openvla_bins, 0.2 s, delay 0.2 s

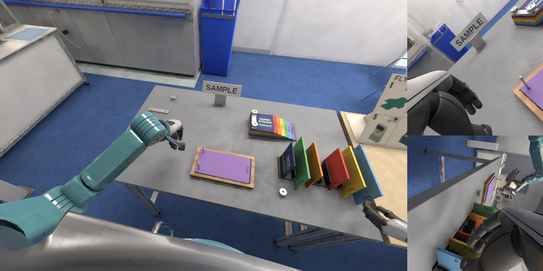R 543 232 532, 18 -31 94, -98 -17 13, 20, tips 15 29 124, 21 64 126, 4 64 125. L -103 25 644, 0 61 79, -22 77 -60, 29, tips 15 -25 125, 21 -69 125, 4 -69 126. Base. Camera 636, 0 -61 -79

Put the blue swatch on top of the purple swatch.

131 119 139 128 128 128 26 129 133 127 128 124 127 128 127 128 128 128 128 128 128 128 78 128 128 128 128 128 128 128 128 128 128 128 128
